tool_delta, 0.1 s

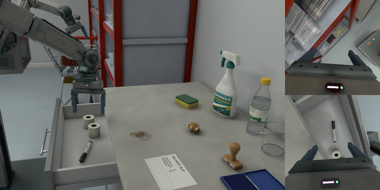R -206 444 932, -1 99 -14, -100 1 9, 103. L -422 323 1796, 43 90 5, -55 30 -78, 110. Camera 1385, 1 37 93, 100 -2 0

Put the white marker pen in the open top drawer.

R499499497500500500507 L500500500500500500500
